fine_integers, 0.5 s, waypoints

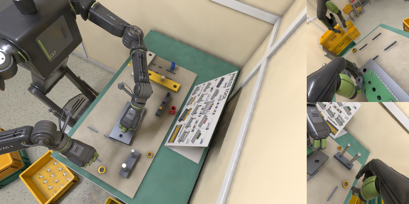R 461 -325 176, 0 0 -100, 100 9 0, 11, tips 15 28 125, 15 66 125, 6 43 74, -10 40 66, -22 39 59. L 508 -115 90, -1 -1 -100, 5 100 -1, 17, tips 15 -30 124, 24 -62 126, 6 -63 125, -10 -43 56, -22 -42 51. Base. Camera 719 -380 972, -16 44 -88, 89 46 7
46052,-32499,17639,-21193,-23177,57,1115,1482,2816,12455,1517,6564,12528,644,4298,7391,-994,4032,6587,-2155,3913,5939,50849,-11532,9035,-846,-31325,141,1711,1550,-3048,12422,2361,-6215,12555,598,-6303,12513,-1035,-4305,5557,-2180,-4191,5056,0,0,0

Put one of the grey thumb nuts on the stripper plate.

46069,-32483,17630,-21191,-23178,60,1092,1479,2827,12455,1508,6528,12525,638,4321,7338,-994,4038,6537,-2144,3913,5944,50909,-11456,8891,-5290,-30983,5,235,1690,-4833,11842,2173,-5101,12264,602,-5693,12297,-1073,-4256,5606,-2101,-4106,5118,-22,15,1
